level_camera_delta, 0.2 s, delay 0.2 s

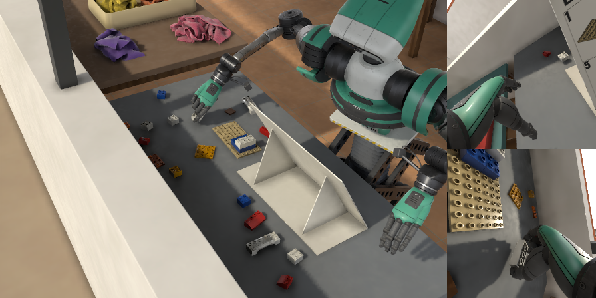R -84 1155 1631, -46 87 17, -35 0 -94, 39, tips 15 9 124, 15 82 126, 7 44 70, -10 40 63, -21 39 56. L 454 1041 943, 0 100 -1, 72 0 70, 96, tips 15 12 123, 21 -106 124, 4 -106 125, -13 -107 122, -28 -104 102. Base. Camera 1189, 0 63 78, 100 0 0

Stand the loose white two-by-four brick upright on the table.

R503482512481501450485t501518498i501484498m500500496r500500496l500500498 L500500500 B500500500
